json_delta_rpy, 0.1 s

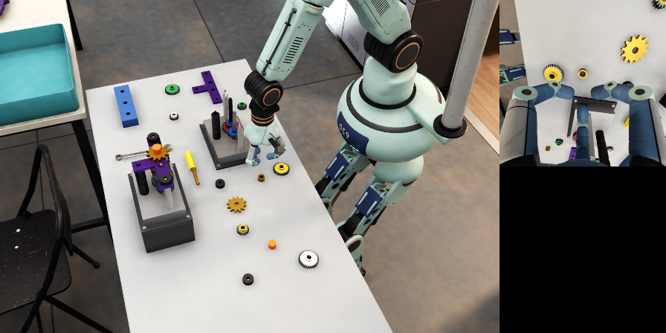R 389 8 88, 0 -1 -100, 86 -51 0, 28, tips 0 -22 133, 19 11 132, -19 11 132. Base. Camera 899 843 1147, -33 -58 -75, -87 49 1

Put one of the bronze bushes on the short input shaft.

{"arm": {"position": {"x": -0.3, "y": 1.0, "z": -11.1}}}
